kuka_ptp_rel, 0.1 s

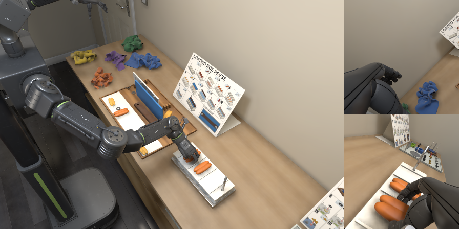R joints 51 61 -71 76 33 -69 123, 550 -518 90, 29 1 -96, 4 -100 0, 36, tips 11 14 104, 20 63 105, 6 63 105, -9 35 48, -18 35 44. L joints 136 79 -113 113 83 -64 31, 511 345 452, 20 -2 -98, -98 9 -20, 81, tips 13 10 103, 18 -89 104, 3 -90 105, -11 -90 102, -24 -88 86. Torso joints 861. Base. Camera 72 -1055 1082, 39 58 -71, 83 -55 0

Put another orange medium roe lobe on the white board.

R: GRIP(21.8)
